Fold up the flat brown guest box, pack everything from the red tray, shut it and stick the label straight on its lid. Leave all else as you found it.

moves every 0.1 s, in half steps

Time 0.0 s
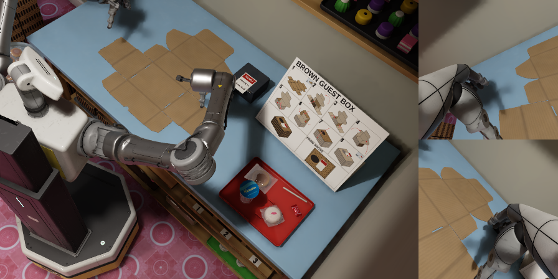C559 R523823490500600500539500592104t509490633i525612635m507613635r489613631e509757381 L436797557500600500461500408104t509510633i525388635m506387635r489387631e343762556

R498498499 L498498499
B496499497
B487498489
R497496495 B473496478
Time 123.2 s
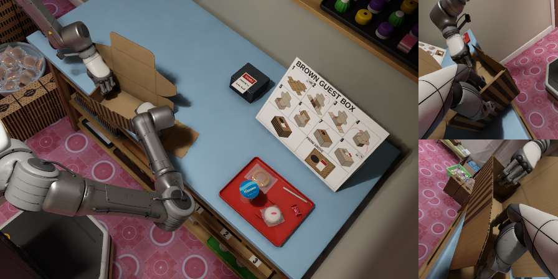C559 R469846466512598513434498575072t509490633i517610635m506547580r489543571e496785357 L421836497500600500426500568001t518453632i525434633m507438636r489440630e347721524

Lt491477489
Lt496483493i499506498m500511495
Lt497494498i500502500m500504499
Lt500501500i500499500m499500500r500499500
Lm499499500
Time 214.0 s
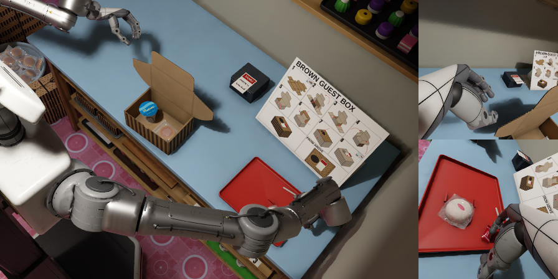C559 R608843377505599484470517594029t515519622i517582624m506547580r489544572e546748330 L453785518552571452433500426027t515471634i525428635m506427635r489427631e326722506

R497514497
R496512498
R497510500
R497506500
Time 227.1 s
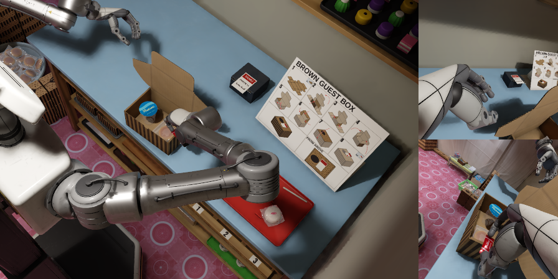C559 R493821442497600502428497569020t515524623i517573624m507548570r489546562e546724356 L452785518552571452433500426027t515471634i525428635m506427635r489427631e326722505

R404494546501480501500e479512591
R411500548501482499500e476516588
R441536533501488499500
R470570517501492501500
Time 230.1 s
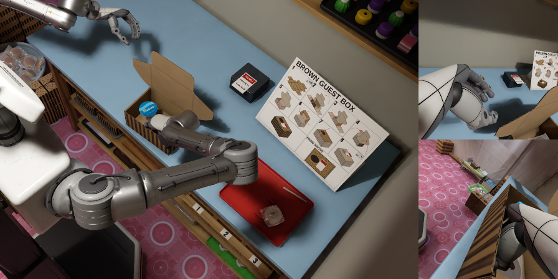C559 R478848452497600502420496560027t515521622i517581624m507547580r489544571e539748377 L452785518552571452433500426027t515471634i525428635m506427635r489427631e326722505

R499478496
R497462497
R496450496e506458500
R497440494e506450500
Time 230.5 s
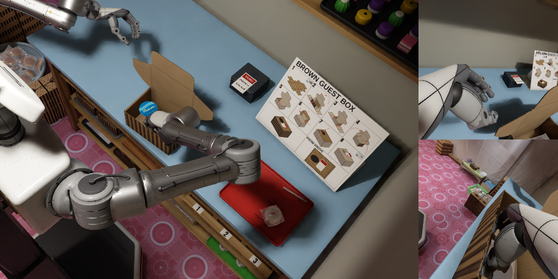C559 R478841452497600502420496560027t515521622i517581624m506547580r489544571e540743376 L452785518552571452433500426027t515471634i525428635m506427635r489427631e326722505

R499430496e506442497
R497420494500500500500e506434497
R497410494e502428496
R496426496e500438497
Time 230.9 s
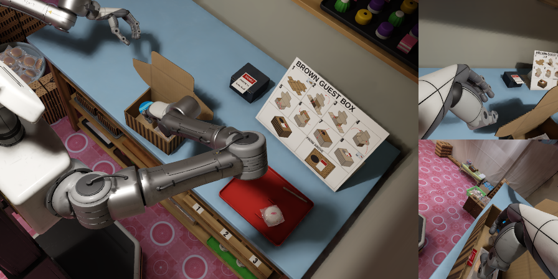C559 R478824452497600503420496560027t515521622i517581624m506547580r489544571e542730374 L452786518552571452433500426027t515471634i525428635m506427635r489427631e326722505

R496462496
hold
hold
hold
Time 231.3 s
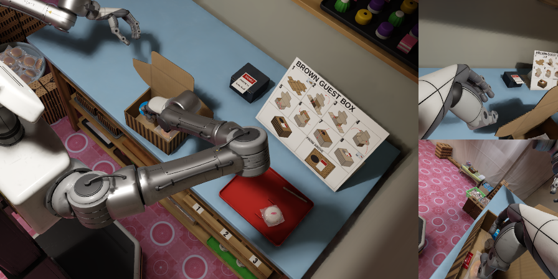C559 R477820452497600502420496560027t515521622i517581624m506547580r489544571e542726373 L452786518552571452433500426027t515471634i525428635m506427635r489427631e326722506

R539500477500506500500t500503500i500496500
R581502457500512500500t501507500i501493500
R599506451500514500500t501510500i501490500
R600508455500514500500t502510500i501495500
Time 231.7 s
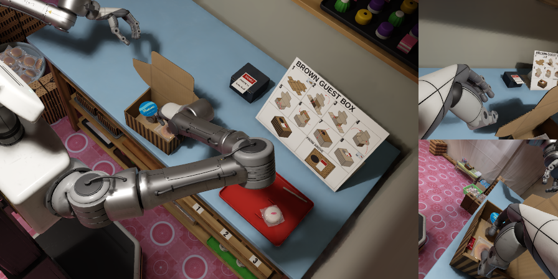C559 R491820445497600503424496565017t516527622i517574624m506547580r489544571e545724362 L452785518552571452433500426027t515471634i525428635m506427635r489427631e326722506

R600510461499514499500t501504500i501495500
R600512464499514499500i500498500e509508445
R600514466499514499500t500504498i501493498m500500499r500500499e507514446
R600514466499516499500t500502500i500499500m501500500r500499500e506520448
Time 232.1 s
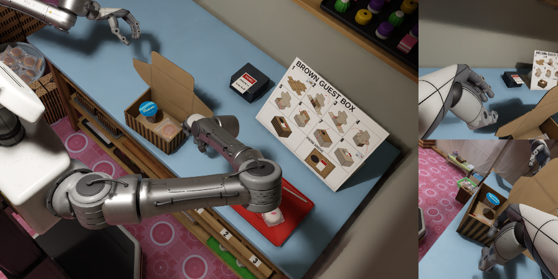C559 R513823438498600503432496573010t517532622i518569623m506547580r489544571e547725348 L452786518552571452433500426027t515471634i525428635m506427635r489427631e326722505

R602512465499516499500t500502499i500498499m501500500r500499500e504520452
R603510464499514499500t500506499i500494498m500500498r500500498e503522456
R602508465500514500500t500501500i500499500m499500500r500501500e501522460
R602508465500516500500t500504499i501497499m499500499r500501499
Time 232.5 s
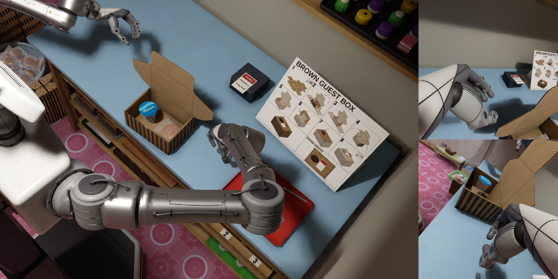C559 R535826430498600503440497580003t518537621i519565622m507547578r489543570e548729337 L452785518552571452433500426027t515471634i525428635m506427635r489427631e326722505

R602504462499518499500t499497501i499503502m500500502r500500501
R599504459499518499500
R598504455499516499500e501514480
R596506454499516499500i500501500r500500501e499514484
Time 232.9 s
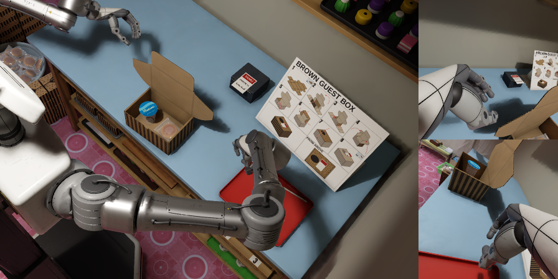C559 R557827422498600502451497587006t517534622i518568624m507547580r489543571e547732330 L452785518552571452433500426027t515471634i525428635m506427635r489427631e326722505

R595506452499518499500e498518486
R594510448499518499500e498522486
R592512446499518499500e499524493
R589516446499518499500e500524503
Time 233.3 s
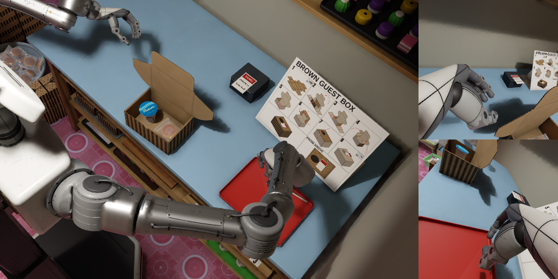C559 R577829411499600502462498593007t517534622i518568624m507547580r489543572e547736326 L452785518552571453433500426027t515471634i525428635m506427635r489427631e326722505

R585516450500518500500e500528508
R579514459500518497500e500530511
R569514471500516497500e502530526
R556514483499514499500
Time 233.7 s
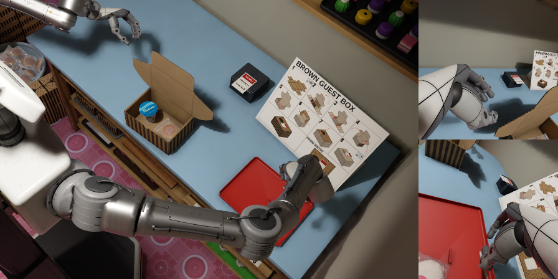C559 R595833403499600502474497597007t517534622i518568624m507547580r489543572e547742328 L453785518552571453433500426027t515471634i525428635m506427635r489427631e326722505

R531508493
hold
R497496497
hold
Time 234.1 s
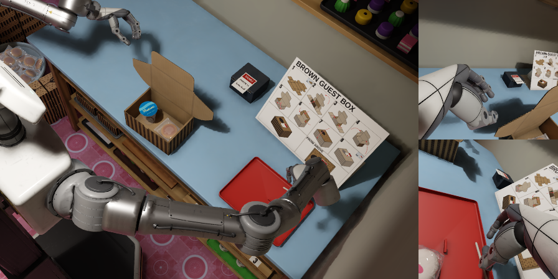C559 R599834401499600502478498597007t517534622i518568624m507547580r489543572e547744330 L453785518552571452433500426027t515471634i525428635m506427635r489427631e326722505

R497500500
R503522506499498499500
R507542507496496498500
R505548506496496498500
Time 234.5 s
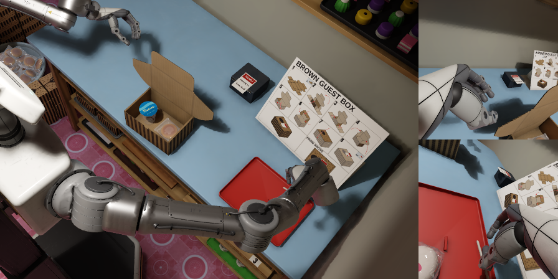C559 R600839402500600500476500597007t517534622i518568624m507547580r489543572e547748334 L452785518552571453433500426027t515471634i525428635m506427635r489427631e326722505

R503540503496496498500
R497528500
R496520498
R497514497
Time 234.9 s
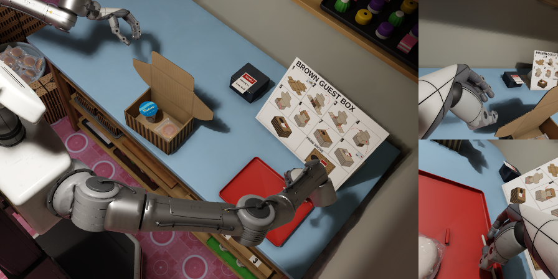C559 R600846403500600498474502597007t517534622i518568624m507547580r489543572e546754339 L452785518552571453433500426027t515471634i525428635m506427635r489427631e326722505

R494512497
R493506496
R492502491
R488502484
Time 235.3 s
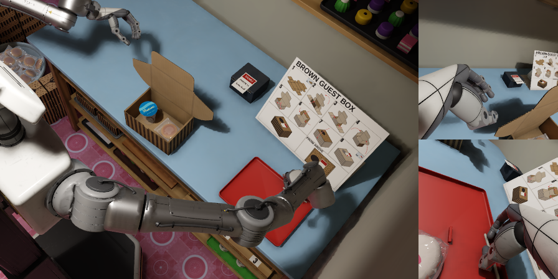C559 R600848402500600498474502597007t517534622i518567623m507547580r489543572e546754338 L452785518552571452433500426027t515471634i525428635m506427635r489427631e326722505

R485500481e502490484
R484500480
R482498481
R482498478
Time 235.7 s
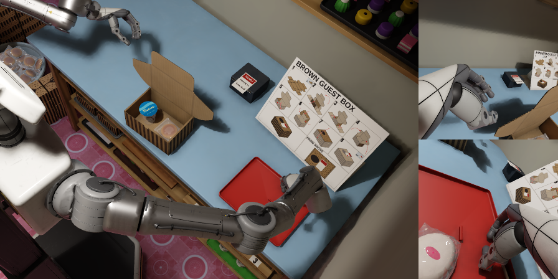C559 R597849398500600498474502597007t517534622i518568624m507547580r489543572e546752332 L453785518552571452433500426027t515471634i525428635m506427635r489427631e326722505

R482496481
R484496480
R484496482
R491488487500502500500
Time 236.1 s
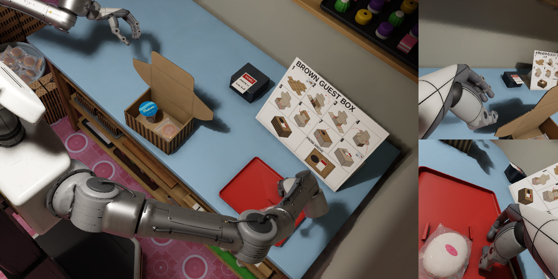C559 R593848394500600498474502597007t517534622i518568624m507547580r489543572e546749327 L452785518552571452433500426027t515471634i525428635m506427635r489427631e326722505

R497478497500504500500
R504474502500508500500
R506476503501514501500
R507478502503520500500
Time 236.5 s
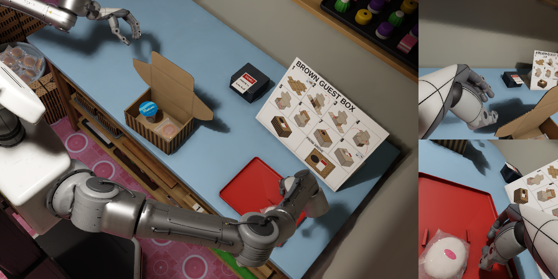C559 R594844394500600499481501598007t517534622i518568624m507547580r489543572e546746324 L452785518552571452433500426027t515471634i525428635m506427635r489427631e326722505

R511478500501524499500e502474496
R511478500500528500500
R513476502500532500500
R513476502503534500500
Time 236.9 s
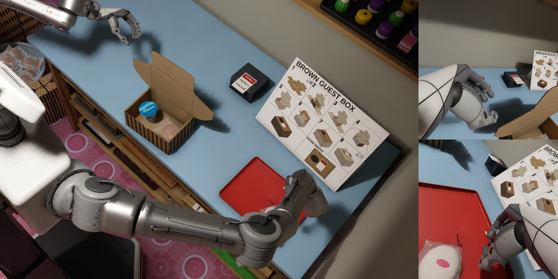C559 R597840394500600499501501600007t517534622i518568624m507547580r489543572e546739322 L452785518552571452433500426027t515471634i525428635m506427635r489427631e326722505

R511476500503532500500
R507484499501520499500
hold
hold
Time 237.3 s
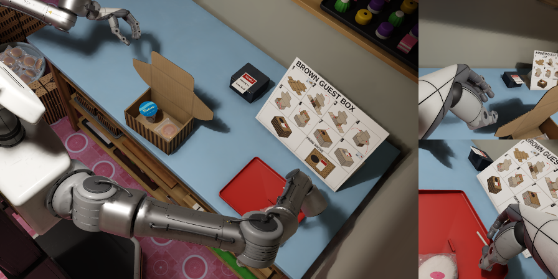C559 R599837395500600500517500599007t517534622i518568624m507547580r489543572e546735321 L452785518552571452433500426027t515471634i525428635m506427635r489427631e326722505

hold
hold
R497498500
hold
hold
R497498500
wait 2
R498502510497484500500
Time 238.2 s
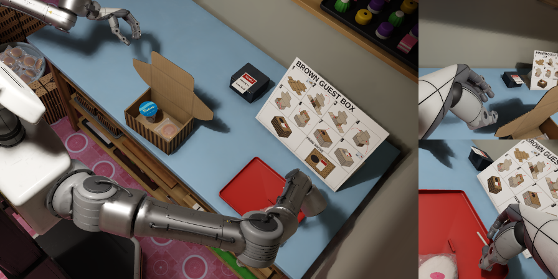C559 R599837395500600500516500599007t517534622i518568624m507547580r489543572e546735321 L452785518552571452433500426027t515471634i525428635m506427635r489427631e326722505

R499508520496468498500
R501514524497462500500e504550548
R502512523497462500500
R499510523494466500500
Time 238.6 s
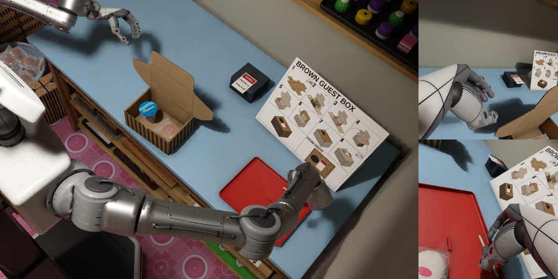C559 R599840400500600498491502600007t517534622i518568624m507547580r489543572e547743329 L453785518552571453433500426027t515471634i525428635m506427635r489427631e326722505

R498510518494470500500
R498514516497474500500
R500520511499480499500
R498524507499488499500
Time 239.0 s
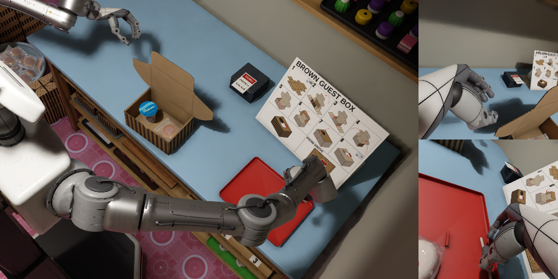C559 R600843403501600496471505596007t517534622i518568624m507547580r489543572e546751339 L452785518552571453433500426027t515471634i525428635m506427635r489427631e326722505

R497524503
R497520500
R499516499
R499510499
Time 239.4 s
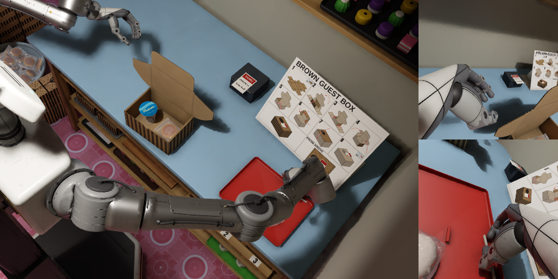C559 R600848404502600495470505595007t517534622i518568624m507547580r489543572e545755342 L452785518552571453433500426027t515471634i525428635m506427635r489427631e326722505

R497506500
R497502497
hold
hold
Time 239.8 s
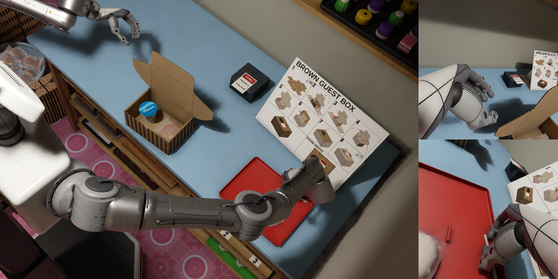C559 R600849404502600495470505595007t517534622i518567623m507547580r489543572e545756343 L452785518552571452433500426027t515471634i525428635m506427635r489427631e326722505

R495498491
R492498486
R492498483i499501501
R489498483e503494492
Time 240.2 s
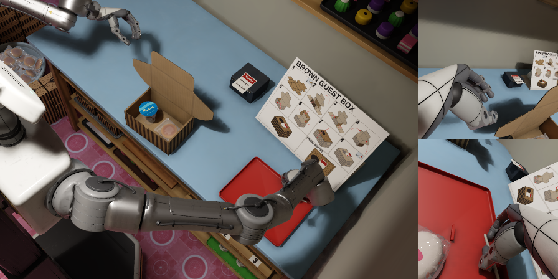C559 R599849402502600495470505595007t517534622i518568623m507547580r489543572e546755339 L452785518552571452433500426027t515471634i525428635m506427635r489427631e326722505

R489498483
R492498486
R493500490
hold
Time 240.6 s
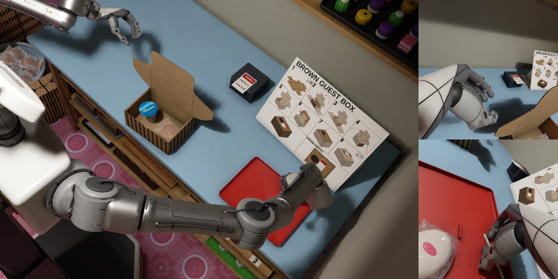C559 R598849399502600495470505595007t517534622i518568624m507547580r489543572e546753336 L452785518552571452433500426027t515471634i525428635m506427635r489427631e326722505

hold
hold
hold
R495498491500506500500
R493498484500512500500
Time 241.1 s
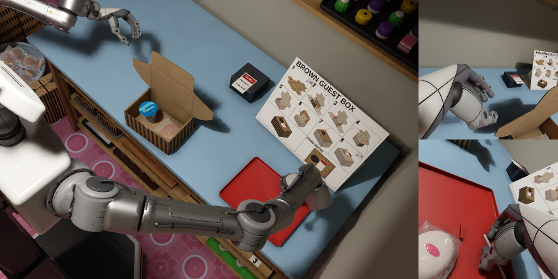C559 R597849398501600495473505596007t517534622i518568624m507547580r489543572e546752335 L453785518552571452433500426027t515471634i525428635m506427635r489427631e326722505

R492498480500514500500
R491500481500514500500
R492500480500514500500
R492500483500514500500
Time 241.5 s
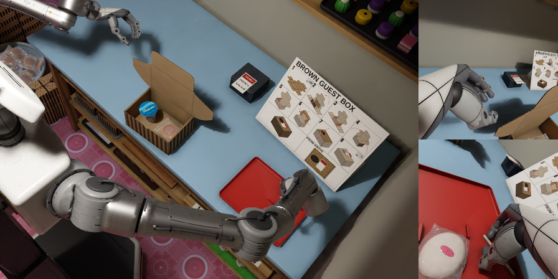C559 R596849394501600495483505598007t517534622i518568624m507547580r489543572e546749328 L452785518552571452433500426027t515471634i525428635m506427635r489427631e326722505

R492498483500514500500
R492498483500514500500i500500501
R495490489500512500500
R497482497500508500500i500499500
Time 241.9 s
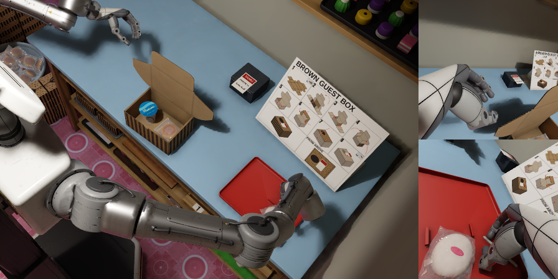C559 R595848391500600494492506600007t517534622i518568625m507547580r489543572e546745324 L452785518552571452433500426027t515471634i525428635m506427635r489427631e326722505

R500476503503508500500e501482499
R501474504503512500500e501478499
R505472506503516500500e501480499
R510470507504518499500e500478497
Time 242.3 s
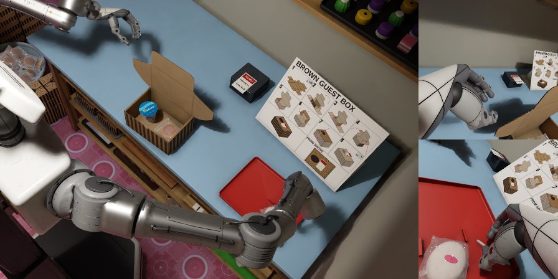C559 R596843393500600496502504600007t517534622i518568624m507547580r489543572e546740322 L452785518552571452433500426027t515471634i525428635m506427635r489427631e326722505

R514470509507522499500e501476501
R515470508507522499500e501478501
R508480506504514499500e500486500
hold
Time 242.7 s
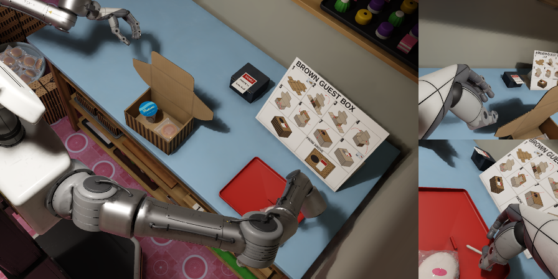C559 R598838394500600500514500599007t517534622i518568624m507547580r489543572e546735321 L452785518552571452433500426027t515471634i525428635m506427635r489427631e326722505

R499498499500502500500
hold
hold
R516512496503492500500
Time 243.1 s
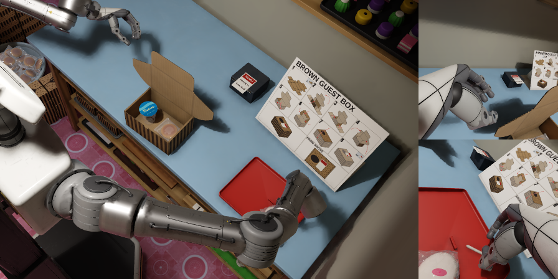C559 R599838394500600500514500599007t517534622i518568624m507547580r489543572e546735321 L452785518552571452433500426027t515471634i525428635m506427635r489427631e326722505

R530528491507484499500
R522544491
R507544493503496500500
R499534499
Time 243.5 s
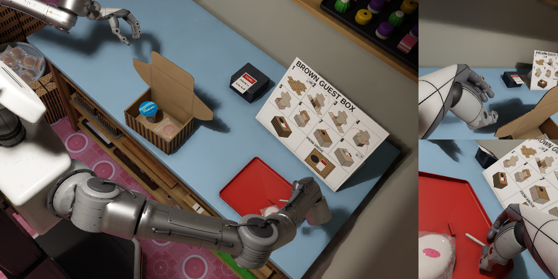C559 R603848393500600503507497600007t517534622i518568624m507547580r489543572e546748324 L453785518552571453433500426027t515471634i525428635m506427635r489427631e326722505

R496522498
R496510501
R499502499
Ri500501500
hold
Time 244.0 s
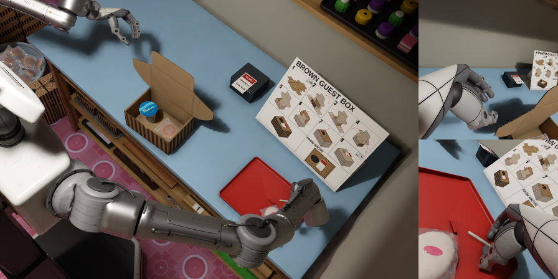C559 R603849393500600504507496600007t517534622i518568623m507547580r489543572e545751325 L452785518552571452433500426027t515471634i525428635m506427635r489427631e326722505

Rt500501500i500499500
Rt500504501i500496501
hold
Rt501504500i501496500
Rt501505500i501495500
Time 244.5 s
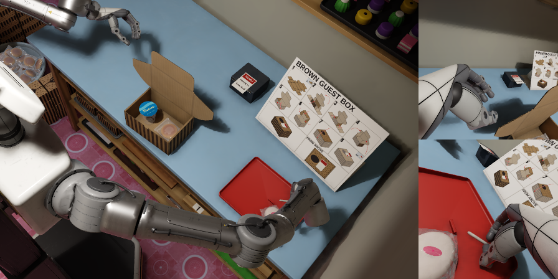C559 R603849393500600504507496600001t518539622i519564624m507547580r489543572e545751325 L452785518552571452433500426027t515471634i525428635m506427635r489427631e326722505

Rt501505500i501495500
Rt501505500i500496500
Rt501505500i500496500
Ri500496500
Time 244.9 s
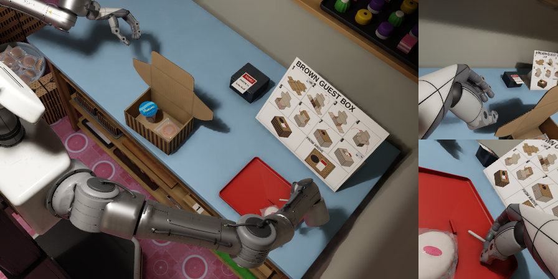C559 R603849393500600504507496600000t519544623i519559623m507547580r489543572e545751325 L452785518552571452433500426027t515471634i525428635m506427635r489427631e326722505

Rt500501499i500499499
Rt500504498i500497498m500500497r500500497
Rt500504498
Rm500500496r500500497
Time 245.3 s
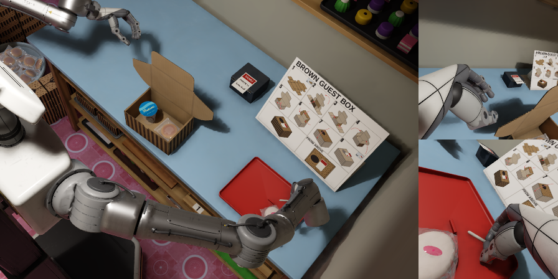C559 R603850393500600504507496600000t519544622i519559623m507547578r489544569e545751325 L452785518552571452433500426027t515471634i525428635m506427635r489427631e326722505

Rm500500497r500500497
Ri501496499m500500497r500500497
R497492497m500500497r500500497
R497482497m500500497r500501497
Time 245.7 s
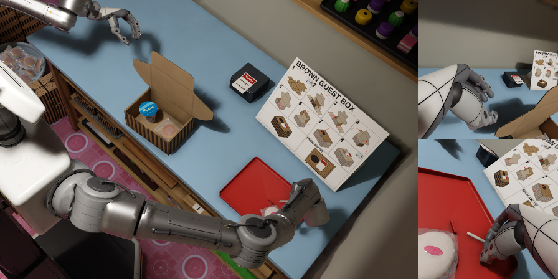C559 R603849393500600503507497600000t519544622i520559623m507547574r489544565e545750324 L453785518552571452433500426027t515471634i525428635m506427635r489427631e326722505

R499470499
R497460500t500505498m500500497r500501498e504470499
R497450500
R497446500t500505498m500501498r500501498
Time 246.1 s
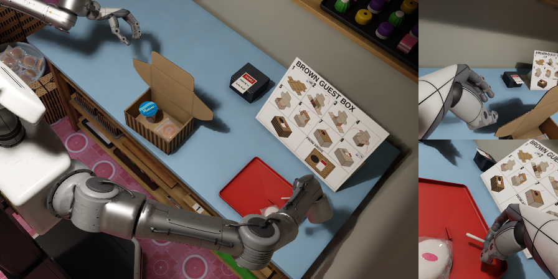C559 R603840393500600504507496600000t519544622i520559623m507547570r489545563e546744322 L452785518552571452433500426027t515471634i525428635m506427635r489427631e326722505

R497464500
hold
hold
R499498499
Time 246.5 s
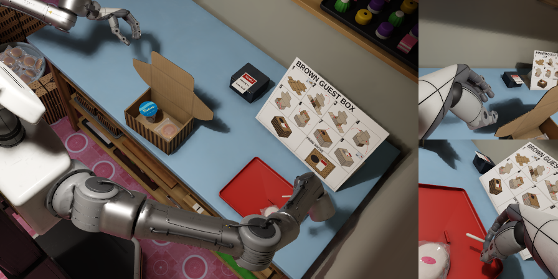C559 R603837393500600503507497600000t519544622i520559623m507548570r489546562e546741321 L453785518552571452433500426027t515471634i525428635m506427635r489427631e326722505

R493494501
R463476516492504500500
R430458530483508502500
R411450540480512505500e505400531
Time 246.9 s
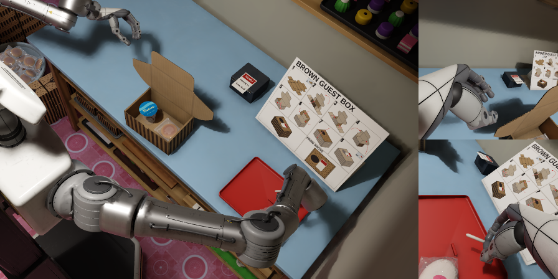C559 R594832397499600496511504599000t519544622i520559623m507548570r489546562e546732321 L453785517552571453433500426027t515471634i525428635m506427635r489427631e326722505

R409454544481512506500e500398550
R412458547483512508500e497412558
R412464547486514508500e496438548
R409470547488516508500e496468523
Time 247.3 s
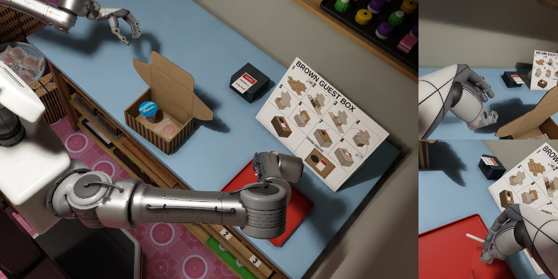C559 R577824406494599486519515597000t519544622i520559623m507548570r489546562e545713330 L452786518552571452433500426027t515471634i525428635m506427635r489427631e326722505

R407474547493516507500e501502501
R409480547498516504500e503518492
R408484545503518503500
R405488545507518502500
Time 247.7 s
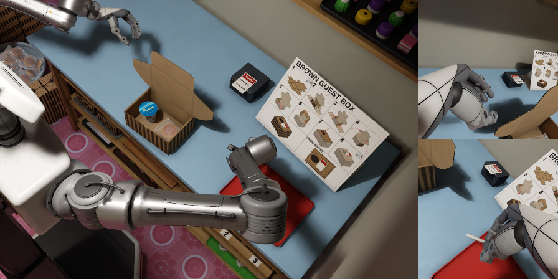C559 R555820417488598484532519593000t519544622i520559623m507548570r489546562e546714329 L452785518552571452433500426027t515471634i525428635m506427635r489427631e326722505

R404490546510520499500
R405492545513520496500
R405494545514518495500
R407496547514516492500e507556534
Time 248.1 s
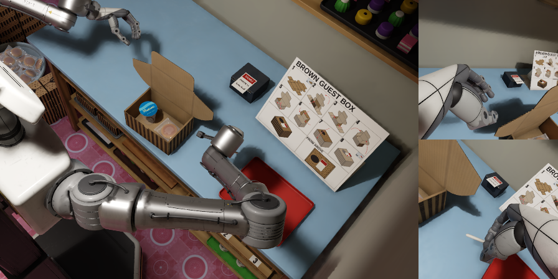C559 R535818428491599494545509589000t519544622i520559623m507548570r489546562e547725329 L452785518552571452433500426027t515471634i525428635m506427635r489427631e326722505

R408498551516516491500e505558553
R408498554515516489500e505560572
R409498555513516488500e499564586
R409500558515516486500e493566597
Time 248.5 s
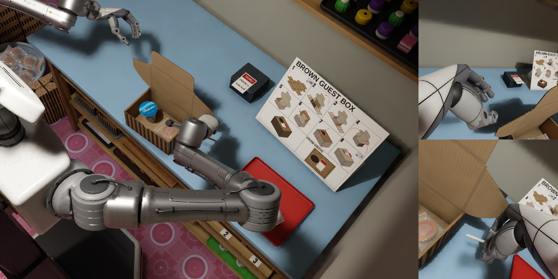C559 R516817440499600505555496583000t519544622i520559623m507548570r489546562e548737342 L452785518552571452433500426027t515471634i525428635m506427635r489427631e326722505

R410500559515514486500e484562608
R414498564512514486500e472556622
R416498565512514486500e462556623
R419498568513514485500e452554622
